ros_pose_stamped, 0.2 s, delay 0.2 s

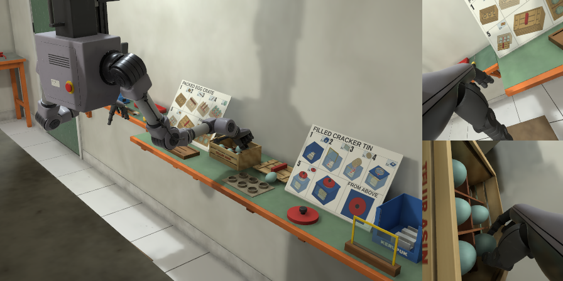R 678 -308 66, 36 -42 -83, 87 47 14, 18, tips 14 23 124, 22 69 125, 5 45 63, -12 43 56, -28 40 51. L 487 386 113, 0 0 -100, -100 0 0, 96, tips 15 12 123, 26 -105 124, 5 -106 125, -16 -106 122, -40 -102 103. Base. Camera -1094 -1506 956, 73 58 -37, 63 -78 0
right_pose: {position: {x: 0.6780, y: -0.3080, z: 0.0657}, orientation: {x: 0.506, y: 0.813, z: -0.088, w: 0.275}}
right_gripper: {position: 0.0184}
right_thumb: {thumb_x: 0.0144, thumb_y: 0.0233, thumb_z: 0.1245}
right_index: {index_x: 0.0224, index_y: 0.0687, index_z: 0.1254}
right_middle: {middle_x: 0.0050, middle_y: 0.0447, middle_z: 0.0627}
right_ring: {ring_x: -0.0118, ring_y: 0.0427, ring_z: 0.0559}
right_little: {little_x: -0.0277, little_y: 0.0399, little_z: 0.0510}
left_pose: {position: {x: 0.4869, y: 0.3861, z: 0.1125}, orientation: {x: -0.707, y: 0.707, z: 0.000, w: 0.000}}
left_gripper: {position: 0.0960}
left_thumb: {thumb_x: 0.0150, thumb_y: 0.0120, thumb_z: 0.1231}
left_index: {index_x: 0.0259, index_y: -0.1054, index_z: 0.1244}
left_middle: {middle_x: 0.0050, middle_y: -0.1062, middle_z: 0.1253}
left_ring: {ring_x: -0.0161, ring_y: -0.1063, ring_z: 0.1217}
left_little: {little_x: -0.0397, little_y: -0.1020, little_z: 0.1032}
base: {forward: 0.0000, left: 0.0000, turn_left: 0.000}

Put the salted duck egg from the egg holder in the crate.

right_pose: {position: {x: 0.6783, y: -0.3081, z: 0.0599}, orientation: {x: 0.507, y: 0.812, z: -0.088, w: 0.276}}
right_gripper: {position: 0.0031}
right_thumb: {thumb_x: 0.0175, thumb_y: 0.0362, thumb_z: 0.1218}
right_index: {index_x: 0.0215, index_y: 0.0564, index_z: 0.1219}
right_middle: {middle_x: 0.0050, middle_y: 0.0448, middle_z: 0.0627}
right_ring: {ring_x: -0.0116, ring_y: 0.0428, ring_z: 0.0558}
right_little: {little_x: -0.0275, little_y: 0.0400, little_z: 0.0510}
left_pose: {position: {x: 0.4871, y: 0.3860, z: 0.1126}, orientation: {x: -0.707, y: 0.707, z: 0.000, w: 0.000}}
